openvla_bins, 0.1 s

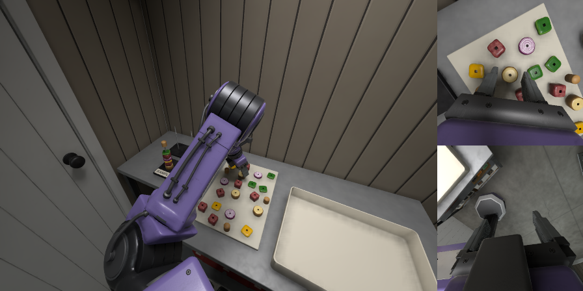R 497 349 -30, 0 81 59, 58 48 -66, 94. L 111 115 790, 34 65 68, 44 53 -73, 51. Base. Head 55 36. Camera 620, 0 -81 -59

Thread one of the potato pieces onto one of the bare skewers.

128 128 128 128 128 128 255 128 132 131 128 128 128 138 128 128 128 128 128
